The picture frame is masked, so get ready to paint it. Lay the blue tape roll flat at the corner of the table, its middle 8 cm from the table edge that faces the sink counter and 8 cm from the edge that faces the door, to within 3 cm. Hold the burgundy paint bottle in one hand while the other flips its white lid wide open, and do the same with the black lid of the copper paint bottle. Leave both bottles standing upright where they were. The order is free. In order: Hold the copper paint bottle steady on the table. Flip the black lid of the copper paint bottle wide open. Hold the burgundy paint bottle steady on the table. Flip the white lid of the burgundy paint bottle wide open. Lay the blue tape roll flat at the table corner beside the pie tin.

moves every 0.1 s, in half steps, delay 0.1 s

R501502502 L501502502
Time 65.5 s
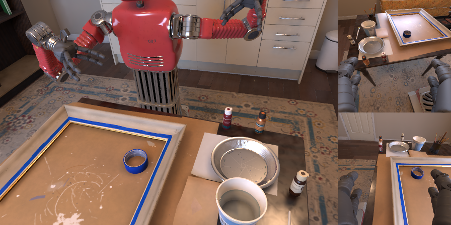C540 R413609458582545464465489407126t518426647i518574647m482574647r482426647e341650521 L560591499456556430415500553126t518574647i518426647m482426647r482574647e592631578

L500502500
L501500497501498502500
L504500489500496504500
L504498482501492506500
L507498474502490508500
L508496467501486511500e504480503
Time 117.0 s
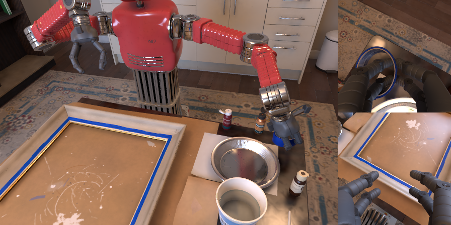C540 R418605448513585448403500476055t518464647i518535646m482535647r482464646e346597507 L591664401542590508517500402000t519507645i518492646m482492646r482507645e571611479

L498534501
L501524502
L501514502
hold
hold
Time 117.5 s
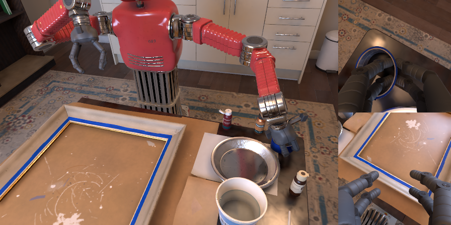C540 R418605448513585448403500476055t518464647i518535646m482535647r482464646e346597507 L591669401542590508517500401000t519507646i518492646m482492646r482507645e570613479

Lm500532480r500471483
Lt500483491i500526485m500525486r500478488
Lt500494497i500510496m500509496r500492497
Lt500501500i500499500m500500501r500499500
Lm500499500r500500499
Lr500500499
Lt500500499i500500499m500500499r500500499
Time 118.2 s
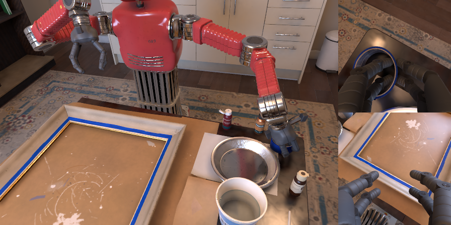C540 R418605448513585448403500476055t518464647i518535646m482535647r482464646e346597507 L591669401542591507517500401004t519509646i518489646m482490647r482509646e571613479

Lt500502499i500498499m500498499r500502499
Lt500507500i500493500m500493499r500507500
Lt500512501i500488501m500488500r500513501
Lt500512501i500488501m500487500r500513501
Li500493501m500492501
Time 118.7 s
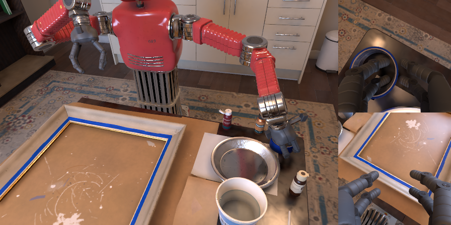C540 R418605448513585448403500476055t518464647i518535646m482535647r482464646e346597507 L591669401542591507517500402025t519520646i518479646m482480646r482520646e571613479

Li500497500
hold
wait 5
L498498501
L496482500
L491462500
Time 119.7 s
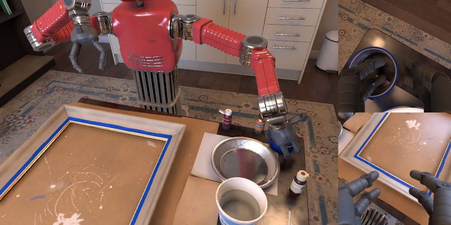C540 R418605448513585448403500476055t518464647i518535646m482535647r482464646e346597507 L591669401542591507517500402032t519524646i518476646m482476647r482524646e571613479

L488450499
L488444499
L487434500
L484426499
L484422499
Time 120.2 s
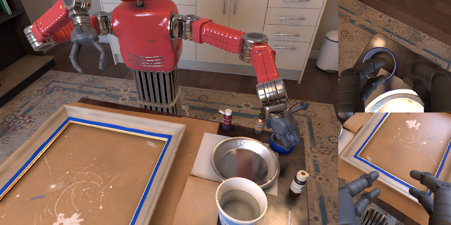C540 R418605448513585448403500476055t518464647i518535646m482535647r482464646e346597507 L587653400542591507517500401032t519524646i518476646m482476647r482524646e569607478

L483422497
L486436498
L489452501
L495476503
hold
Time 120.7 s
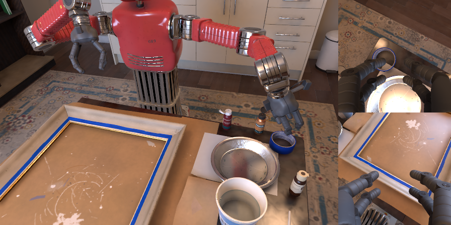C540 R418605448513585448403500476055t518464647i518535646m482535647r482464646e346597507 L583635400542591507517500402032t519524646i518476646m482476647r482524646e565601475

hold
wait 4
L500500500
hold
hold
hold
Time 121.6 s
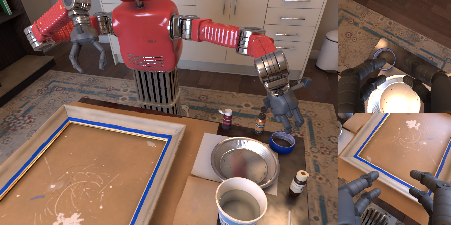C540 R418605448513585448403500476055t518464647i518535646m482535647r482464646e346597507 L583635400542591507517500402032t519524646i518476646m482476647r482524646e565601475

hold
hold
hold
hold
hold
